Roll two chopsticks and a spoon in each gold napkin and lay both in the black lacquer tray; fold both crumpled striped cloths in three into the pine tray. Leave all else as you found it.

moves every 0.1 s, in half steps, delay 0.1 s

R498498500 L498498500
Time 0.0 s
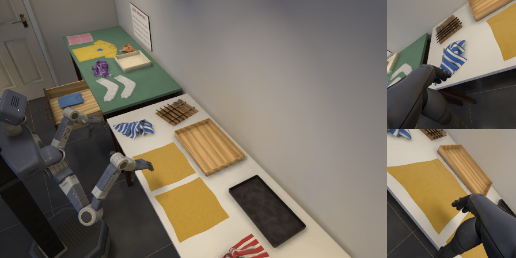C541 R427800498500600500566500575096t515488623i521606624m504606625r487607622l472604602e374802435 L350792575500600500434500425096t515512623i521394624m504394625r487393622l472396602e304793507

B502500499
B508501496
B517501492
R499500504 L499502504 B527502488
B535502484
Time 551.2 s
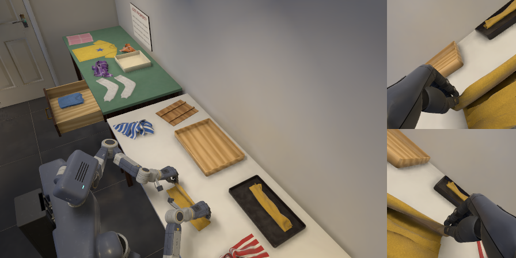C541 R514817446529594520576465554000t515539625i521551626m504550625r487547622l473549610e478812350 L475820501529594520423535447000t515460625i521448626m504452626r487453621l472451609e379783529

R470512477505502493500 L475508481505502493500e484510499
R468512476505500493500 L471510479503502492500e485512495
R466514476505500493500 L471510479503500492500e485516495
R466516476503502494500 L471512479505500493500
R470516477503502494500 L473514481
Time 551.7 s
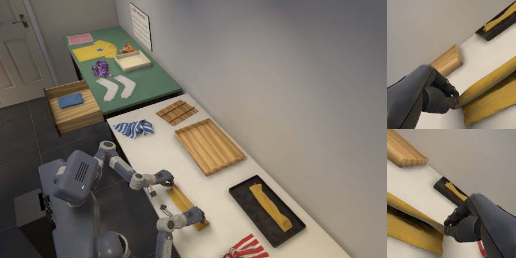C541 R506820441535591524575457551000t514539625i521551626m504550625r487547622l473549610e467819343 L468823496535591523425542450000t515460625i521448626m504452626r487453621l472451609e375786528

R473516479 L476512486502502498500
R477516482 L480512484
R478518484497500504500e485502479 L482514487500502502500
R478522484497500506500 L484516487497502506500
R478524484497500506500 L484518487495502505500
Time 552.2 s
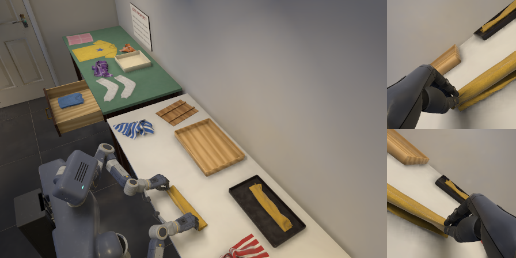C541 R499825436537590525574456550000t514539625i521551626m504550625r487547622l473549610e458823338 L462826492537590524425545452000t515460625i521448626m504452626r487453621l472451609e371790527

R482524485495500507500 L486518487495500507500
R484522487495500507500 L488516490497500508500
R488516490497500506500 L491512494497502506500
R491510492497500504500 L492508497
hold
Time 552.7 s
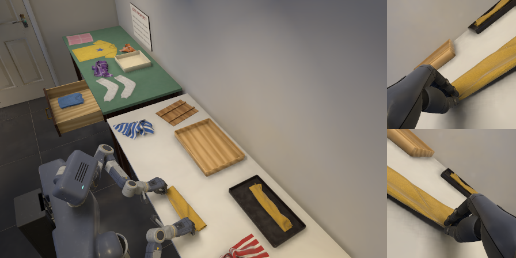C541 R495831432532592522577462551000t514539625i521551626m504550625r487547622l473549610e455823334 L459831490532592520422538451000t515460625i521448626m504452626r487453621l472451609e370791526

hold
hold
R496500497500500502500 L498500498500500502500e506494503
R493502495497500504500 L496500497497500504500e506492503
R489502492497502504500 L494502497497500506500
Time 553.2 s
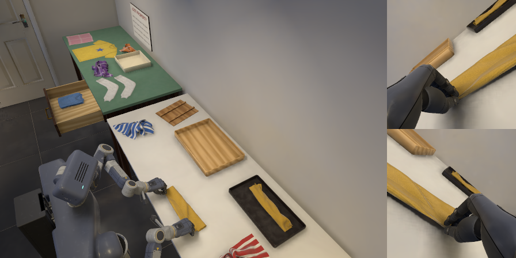C541 R494832432530593520577464552000t514539625i521551626m504550625r487547622l473549610e455823334 L458832489531593520421537451000t515460625i521448626m504452626r487453621l472451609e370790526

R483504491495504505500 L493504495495502507500
R481506491495504507500 L491506492495502507500
R482506489494504509500 L491506494494500509500
R482506489494504509500 L493504495494500509500
R484506489494504509500 L493504495497502508500
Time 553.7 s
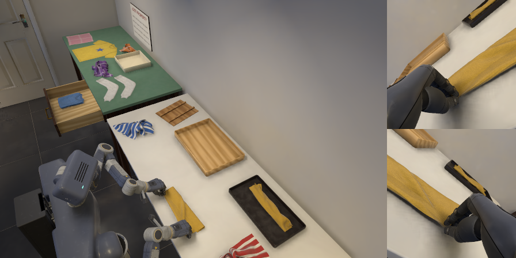C541 R489833429524596515581471551000t514539625i521551626m504550625r487547622l473549610e454824335 L456833488524596515418528450000t515460625i521448626m504452626r487453621l472451609e370789527

R487504492 L495504495497502506500
R491502494497502504500 L496502497497500504500
R494500497
hold
hold
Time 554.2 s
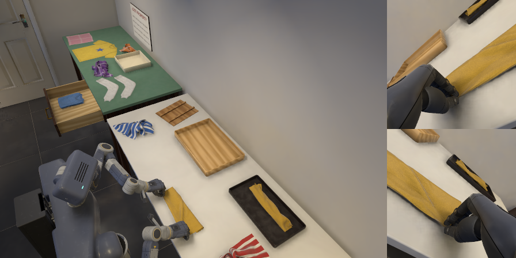C541 R487834428521597512583476550000t514539625i521551626m504550625r487547622l473549610e453825337 L456834487521597513417524450000t515460625i521448626m504452626r487453621l472451609e371789527

hold
Rt502516494i499491496m500498498r500502500l499502500 Lt501486495i499508497m501503498r500499500l500499500
Rt501506497i500500499m500505500r500508500l499507500 Lt501496497i500499499m500495498r500492501l498494501
R498500498t501494499i500509500m500512501r500513501l499514500 Lt500507499i500491499m500489498r500485500l499485501
Rt500489500i499512500m500513501r500514500l500515500 Lt500511500i500485501m500488499r500488500l501487500
Rt500488500i499512499m500510500r500511499l501509500 Lt500513501i500488500m500488501r500491499l501491500
Ri500506500l501505500 Lt500508501i500495500r500495500l501495499
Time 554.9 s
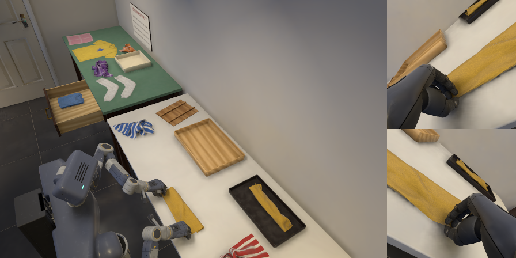C541 R487834428521597512583476550009t515536624i521559626m504560625r487559622l472561610e453825337 L456834487521597513417524450007t515464624i521440626m504443624r487440622l471439610e371789527

Rt500494501 Lt500506501
Rt500495501 Lt500506501
Rt500495501 Li500501500
R498502500 Lt499506501
Rt500495501
Lt499506501
Rt500495501
hold
Rt500495501 Lt499506501
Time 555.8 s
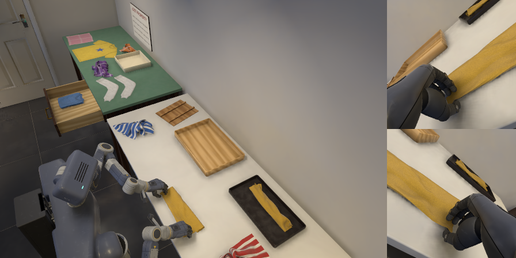C541 R487834428521597512583476550020t515530624i521565626m504565625r487565621l473566610e453825337 L456834487521597513417525450020t515471624i521436626m504436625r487436621l472434609e371789527

hold
Rt500494502
R498500500 L498500498
R500496500500500502500 L498496498500500502500
R502490500 L498490500497500504500
R504482501497500504500 L502482500497500504500t500502501
R504478501497498504500t500502499 L502478500497500504500t501497500
R504480501497498504500t500504499 L502480498497502504500t501496500e511482504
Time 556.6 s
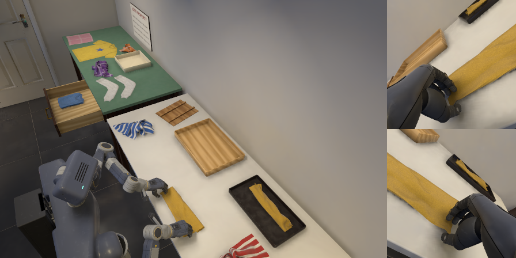C541 R487832428519598511584478550026t515525626i521565626m504565625r487565621l473566610e454826340 L456832487519598511417522449025t514476625i521436626m504436625r487436621l472434609e371788527

R504486501497500504500t500504499 L502486498497500504500t501496499
L500492500500500502500
hold
hold
L498500498
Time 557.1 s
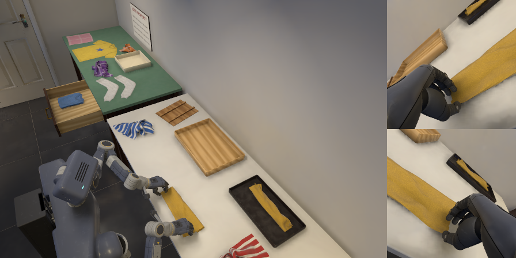C541 R488829428516598510584481551021t515529625i521565626m504565625r487565621l473566610e457826343 L456829488516598510416519449020t515471624i521436626m504436625r487436621l472434609e373785528

R504498501t500492500i500508500m500508501r500508500l500509500 L502498500500500502500t500508500i500491500m500492500r500491500l500491500
R511496504499500504500t500484500i500516500m500516501r501513501l500515500 L506496503497500504500t500517500i500483500m500484500r500488500l500486500
R519494509497500506500t500484500i500516500m500516500r501513501l500516500 L511494506497498506500t500516500i500484500m500484500r500484500l500484500
R526492513495498507500r500511500l500510499 L517494507497498508500r500489500
R534492514495496507500 L521494510495498507500l501496500
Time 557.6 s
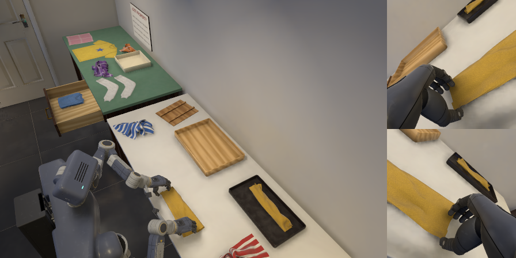C541 R491828430513599508584484552052t515514625i521580626m504580626r488578622l472582610e460825345 L458828488513599508416515448051t515486624i521420626m504420626r487421622l472418609e374784528

R538494517497496508500 L520494512495498507500l501498500
R539494519497498508500 L522492512495498507500
R540494517495498507500 L522494512495498505500
R536496516495496505500 L520496512497498506500e518488501
R532496516497496504500 L518496511497498506500e518486501
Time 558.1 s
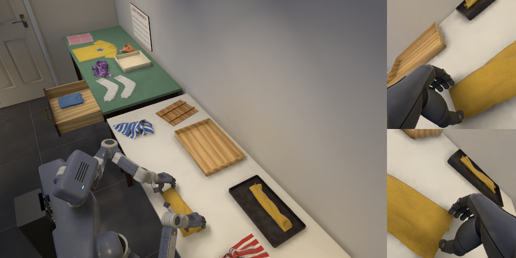C541 R502827434506600503584494555056t515511625i521582626m504582625r487583622l472584609e471819351 L464827492506600504416507446055t515488624i521418626m504418625r487417622l473415609e379783529

R525496510499498504500 L515496507497498504500
R517496507 L509496506
R510498504500500500500 L504498503500500502500
L500498500
hold
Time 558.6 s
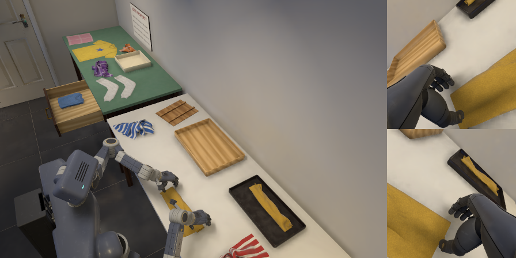C541 R507826437503600502583496556056t515511625i521582626m504582625r487583622l472585609e476815353 L467826493503600502416503445055t515489624i521418626m504418625r487417622l473415609e382780529

R498500498500500500500
hold
R500502500 L500502500
R502506502500500502500 L502508500
R502510502498502502500 L506512503498500502500
R504514503498502502500 L508514503
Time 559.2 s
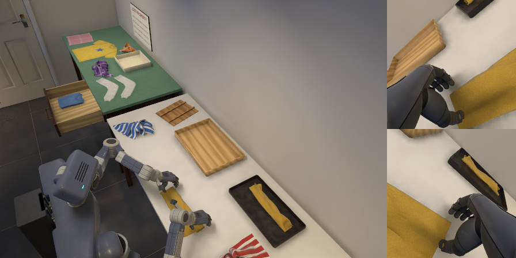C541 R508827437502600502583497556056t515511625i521582626m504582625r487583622l472585609e476815353 L468827494502600502416503445055t515489624i521418626m504418625r487417622l473415609e383781529

R502518502500502502500 L506516501
R500516502 L502516500500500502500
R500514500500502500500e500502498 L500514500
R500514500e500500498 L500514500
R500514500500502500500 L500514500
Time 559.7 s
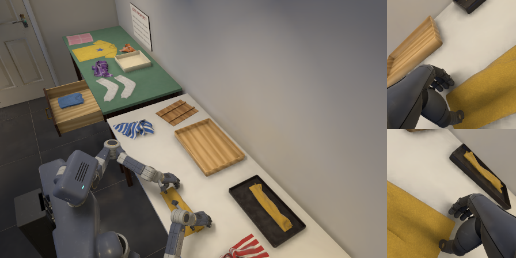C541 R508832438501600501584499554056t515511625i521582626m504582625r487583622l472585609e475816354 L469832494501600501416501446055t515489624i521418626m504418625r487417622l473415609e383783528

R498514500500502500500 L500512500
R498510498 L498510500
R500506498 L498508500
R500504500
hold
